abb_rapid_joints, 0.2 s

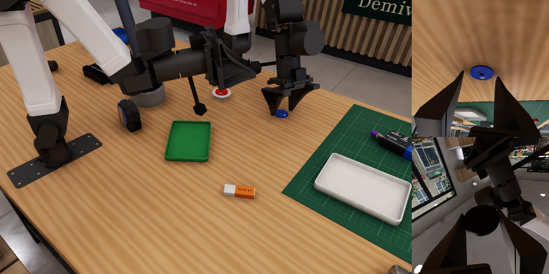R joints 60 1 150 -68 94 -3, 291 77 169, 55 83 12, -83 56 -4, 55. L joints 19 -6 135 28 89 -3, 319 208 16, 35 -15 -92, 38 93 0, 54. Camera 663 -411 482, -55 54 -64, 70 71 0
T_ROB_R: MoveAbsJ [60.3,0.7,150.3,-67.8,93.9,-3.0], vmax, fine, tool0;
T_ROB_R: g_MoveTo 54.7;
T_ROB_L: MoveAbsJ [19.2,-5.6,135.1,28.0,88.7,-2.8], vmax, fine, tool0;
T_ROB_L: g_MoveTo 53.7;

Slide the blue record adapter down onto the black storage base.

T_ROB_R: g_MoveTo 44.7;
T_ROB_L: MoveAbsJ [19.0,-5.4,135.4,27.5,88.7,-2.9], vmax, fine, tool0;
